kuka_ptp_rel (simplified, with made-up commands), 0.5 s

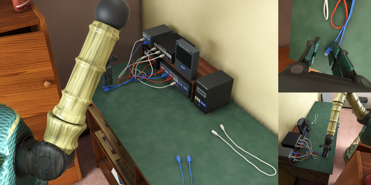R joints 147 22 10 113 -52 -23 -82, 754 -257 874, 34 6 -94, -79 -52 -32, 35. Torso joints 496. Base. Camera -583 -614 1862, 78 11 -62, 11 -99 -3

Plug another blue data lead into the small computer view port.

PTP_REL {A1 0.25, A2 -2.33, A3 -3.05, A4 2.47, A5 -2.29, A6 6.01, A7 2.36}
